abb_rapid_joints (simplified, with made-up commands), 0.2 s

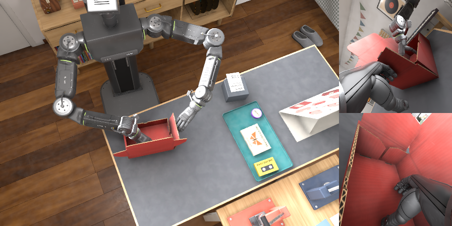R joints 77 24 -91 88 62 -49 28, 570 16 14, 1 0 -100, 73 69 1, 64, tips 12 0 104, 18 76 105, 3 76 105, -10 78 102, -23 78 91. L joints 73 68 -86 101 131 -27 -67, 545 210 77, 34 -31 -89, -37 82 -43, 56, tips 13 -5 105, 18 -75 105, 4 -74 105, -11 -75 103, -23 -76 91. Torso joints 692. Base. Camera 961 -17 1440, -34 13 -93, 29 96 3
T_ROB_R: MoveAbsJ [77.3,24.2,-90.6,87.6,62.0,-49.4,27.7], v10, fine, tool0;
T_ROB_R: g_MoveTo 63.8;
T_ROB_R: Set_thumb [11.6,-0.1,104.5];
T_ROB_R: Set_index [17.7,76.4,105.2];
T_ROB_R: Set_middle [3.0,76.2,104.6];
T_ROB_R: Set_ring [-10.3,78.2,102.2];
T_ROB_R: Set_little [-23.0,78.0,90.6];
T_ROB_L: MoveAbsJ [72.8,68.0,-86.2,101.3,130.9,-26.5,-67.4], v10, fine, tool0;
T_ROB_L: g_MoveTo 56.2;
T_ROB_L: Set_thumb [12.6,-5.4,104.7];
T_ROB_L: Set_index [17.9,-74.7,105.0];
T_ROB_L: Set_middle [3.7,-73.8,105.4];
T_ROB_L: Set_ring [-10.7,-74.7,102.5];
T_ROB_L: Set_little [-22.9,-75.9,91.4];
Set_torso [692.1];
Set_base [0.0,0.0,0.0];

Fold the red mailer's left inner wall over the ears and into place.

T_ROB_R: MoveAbsJ [76.3,24.1,-91.1,87.0,61.4,-48.4,27.4], v30, fine, tool0;
T_ROB_R: g_MoveTo 62.3;
T_ROB_R: Set_thumb [12.5,2.0,105.0];
T_ROB_R: Set_index [17.7,77.4,105.2];
T_ROB_R: Set_middle [3.0,76.7,105.5];
T_ROB_R: Set_ring [-10.2,77.6,101.9];
T_ROB_R: Set_little [-23.7,79.0,90.6];
T_ROB_L: MoveAbsJ [68.5,67.2,-81.0,101.0,132.2,-27.5,-81.6], v150, fine, tool0;
T_ROB_L: g_MoveTo 56.5;
T_ROB_L: Set_thumb [12.5,-5.9,104.6];
T_ROB_L: Set_index [17.6,-74.2,105.7];
T_ROB_L: Set_middle [3.7,-74.0,105.4];
T_ROB_L: Set_ring [-10.7,-75.0,102.5];
T_ROB_L: Set_little [-22.7,-75.7,91.4];
Set_torso [691.3];
Set_base [0.0,-0.1,0.0];
